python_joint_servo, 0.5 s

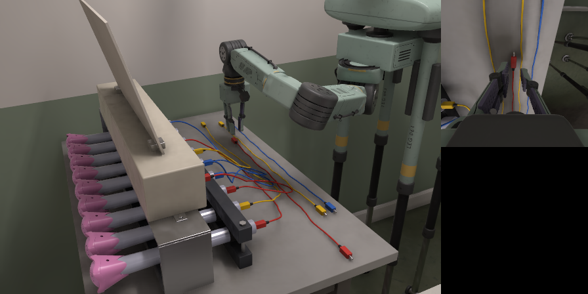R joints -27 101 72 122 -110 -99 2, 533 -227 62, 0 0 -100, -98 19 0, 23. Torso joints 592. Base. Camera 1235 771 600, -48 -75 -45, -83 56 -4
arm.servo_j([-0.466, 1.771, 1.261, 2.132, -1.913, -1.722, 0.035])
arm.gripper.move(0.023)
torso.move(0.592)
base.move(0.000, 0.000, 0.000)

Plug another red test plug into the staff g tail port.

arm.servo_j([-0.471, 1.737, 1.300, 2.152, -1.864, -1.705, 0.056])
